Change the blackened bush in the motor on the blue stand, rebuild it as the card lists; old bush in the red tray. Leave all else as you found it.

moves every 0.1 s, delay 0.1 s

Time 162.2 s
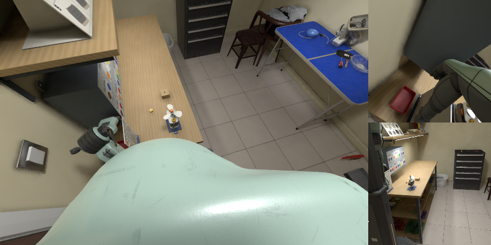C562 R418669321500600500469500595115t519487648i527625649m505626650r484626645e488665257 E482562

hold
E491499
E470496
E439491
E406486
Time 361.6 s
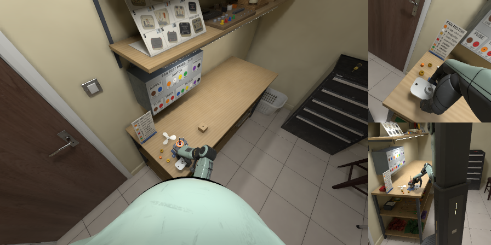C552 R502716345490599491425498566033t519520649i520592650m508552581r487549572e509669252 E505552

R497452519m500500496r500501497
R496455524
R496459530m500501497r500501497
R495463534
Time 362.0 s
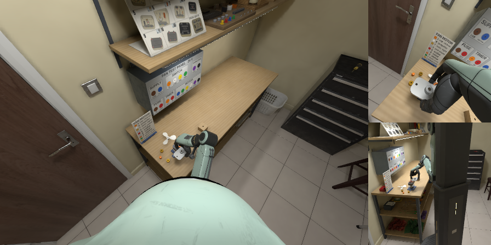C552 R501696355490599491425499566033t519520649i520592650m508552577r487550569e512667265 E505552

R494468538
R494476540m500501499r500501499
R495489534500501500500
R497505523
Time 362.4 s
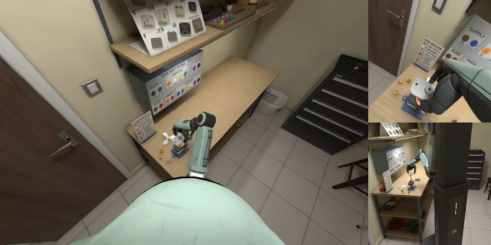C552 R498686371490599490425499567033t519520649i520592650m508554575r487551567e514662282 E505552

R499516511
R500519503
R500515499
hold
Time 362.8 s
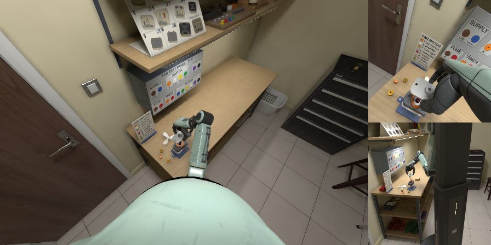C552 R498693374490599490426499567034t519520649i520592650m508554575r487551567e514662283 E505552

R500501500
hold
hold
R500501500
R500503500500501501500
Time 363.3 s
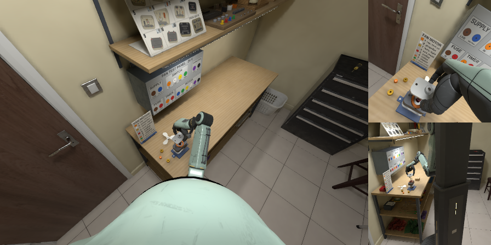C552 R498693374490599491426499567034t519520649i520592650m508554575r487551567e514662282 E505552

R500508500
R500512500
R500514499
R500513499
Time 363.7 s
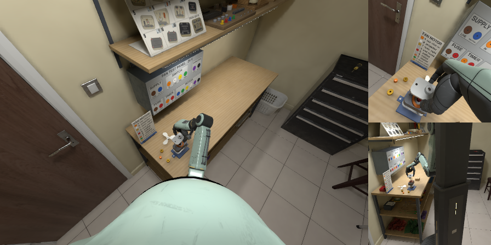C552 R497697374489599490426498568034t519520649i520592650m508554575r487551567e514663281 E505552

R500511500
R500508500
R500504500
hold
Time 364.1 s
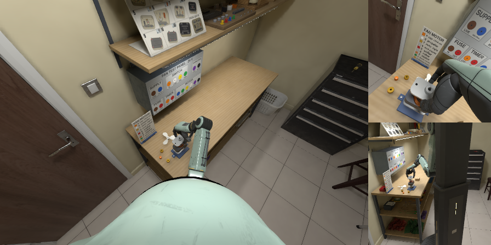C552 R498702374489599490426498568034t519520649i520592650m508554575r487551567e514663280 E505552

hold
R500507500
R500515500
R500517500
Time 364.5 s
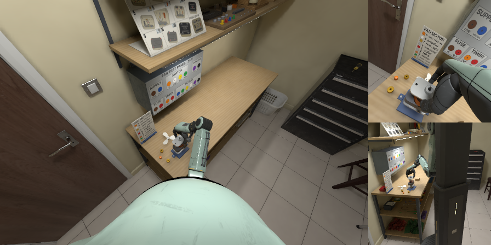C552 R498704374489599490426498568034t519520649i520592650m508554575r487551567e514663280 E505552

R500515500
R500511500
R500507500
hold
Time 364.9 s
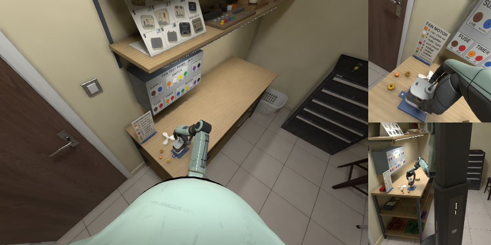C552 R498710374489599490426498568034t519520649i520592650m508554575r487551567e513663279 E505552

hold
R500500500
hold
Rt501514498i501486498
R500500500499499500500t500505500i500495500
Rt500499500i500501500
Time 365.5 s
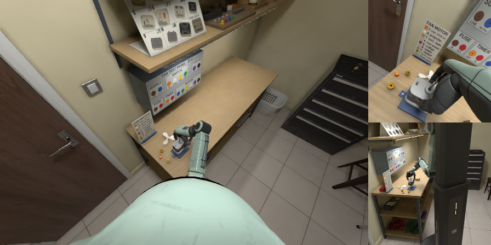C552 R498711374489599490426499567034t519520649i519592650m508554575r487551567e513663280 E505552

R500500500500499500500
Rt500499500
Ri500501500
Rt500497500i500503500
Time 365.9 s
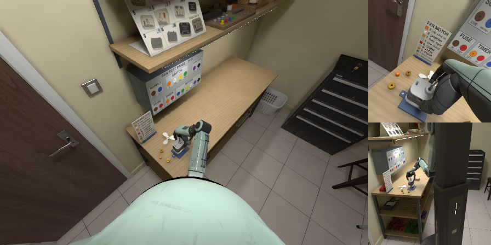C552 R498711374489599490425499567037t519518649i519594650m508554575r487551567e513663280 E505552

Rt500494500i500506500m500499504r500499504
R500499500t500495500m500498508r500499506
R500489500i500503500m500498509r500499506
R500477500m500499508r500499507
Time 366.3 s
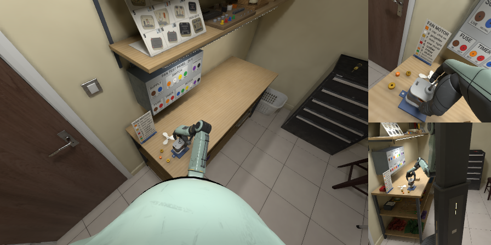C552 R497709374489599490425499567044t519513649i519599650m508552583r487550573e514663280 E505552

R500467500m500501506r500499506
R500463500m500501504r500499505
R500468500
R500478500t500501500m500500501r500499501
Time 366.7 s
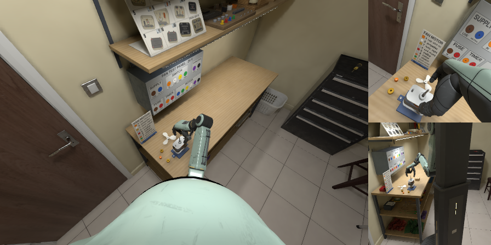C552 R498694374489599490425498567045t519512649i519599650m508553589r487549579e514662282 E505552

R500489500
hold
R500500500
hold
R499501499t500502500i500498500
R495507494502499498500t500505500i500495500
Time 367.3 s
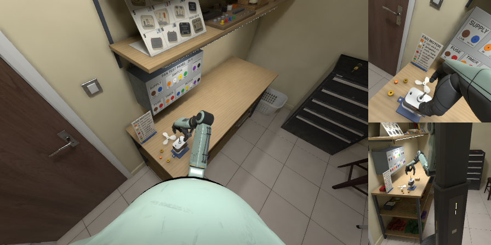C552 R498691374489599490425499567044t519513649i519599650m508552589r487548579e514662283 E505552

R489514487504499496500t500508500i500492500
R481519477508497494500t500510500i500490500
R474521470511495491500t500511500i501489500
R473521468513495490500t500510500i501489500
